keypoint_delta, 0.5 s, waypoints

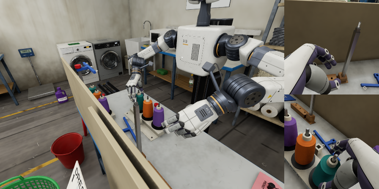R -39 425 724, 21 95 -24, -52 -10 -85, 74, tips 15 2 124, 24 91 126, 6 91 125, -10 40 62, -21 39 57. L 80 314 355, -48 75 44, 73 7 68, 31, tips 15 -23 124, 24 -69 125, 6 -69 125, -10 -40 65, -21 -39 59. Camera 535, -2 49 87, 100 4 0

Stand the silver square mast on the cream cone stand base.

R480442547493502480480498501t500501500i500500500m500500500r500500504l500500501 L413544460505439558490447563t500501501i500498501m500498501r500500501l500500501
